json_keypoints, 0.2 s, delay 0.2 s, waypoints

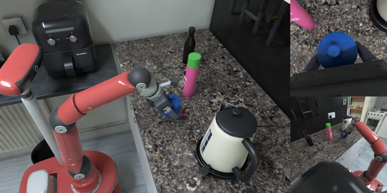R 497 -47 983, 54 3 -84, 6 -100 1, 89. Camera 259 -597 1660, 16 67 -72, 97 -25 -1
{"arm": {"points": [431.6, -49.8, 1083.9, 493.5, 7.6, 982.7, 500.3, -101.1, 983.8]}}

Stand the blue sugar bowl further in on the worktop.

{"arm": {"points": [450.9, -7.1, 1095.0, 504.3, 51.0, 991.9, 518.3, -47.1, 991.5]}}
